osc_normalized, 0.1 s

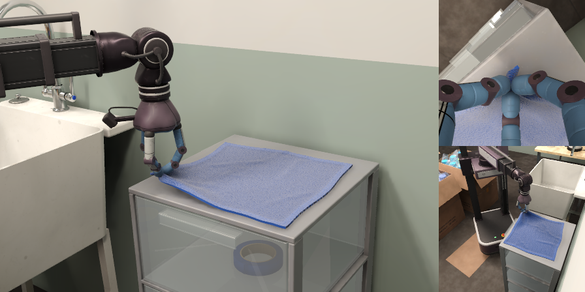R 597 135 926, 0 0 -100, 44 90 0, 3, tips 0 -10 143, 8 4 142, -9 4 142. Camera 568 -897 1354, 13 93 -35, 99 -16 -4

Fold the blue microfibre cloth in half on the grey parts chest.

[0.002, -0.004, 0.003, 0.000, 0.000, 0.000, 0.66, 0.000, 0.000, 0.000, 0.000, 0.000, 0.000, 0.000, 0.000, 0.000]
